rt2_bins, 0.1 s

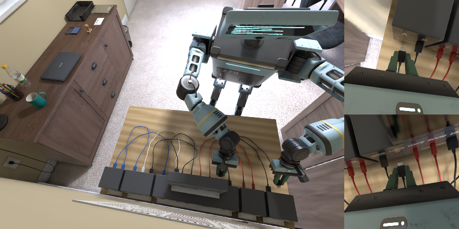R 673 45 72, 48 8 -87, 18 -98 1, 19. L 614 308 68, 47 13 -88, 26 -97 0, 19. Base. Camera 876 -56 932, -44 -25 -86, -37 93 -8

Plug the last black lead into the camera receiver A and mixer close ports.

0 129 130 126 128 128 131 255 130 129 126 128 128 125 255 128 128 128
